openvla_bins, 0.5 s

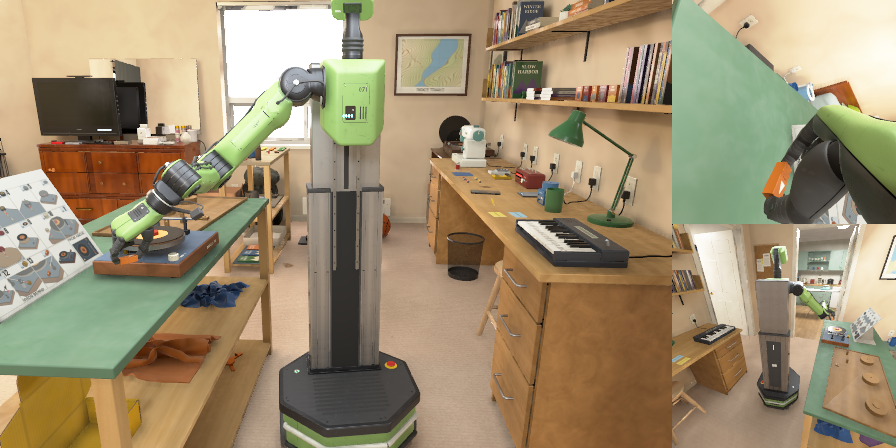R -477 75 1072, -38 74 56, -65 22 -73, 21, tips 15 22 124, 15 72 125, 7 45 63, -10 43 56. Base. Camera 475, 0 -96 -27

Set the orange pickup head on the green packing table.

130 173 140 126 130 117 17 127 127 129 128 128 128 128 128 128 128 128 128 128 128 128
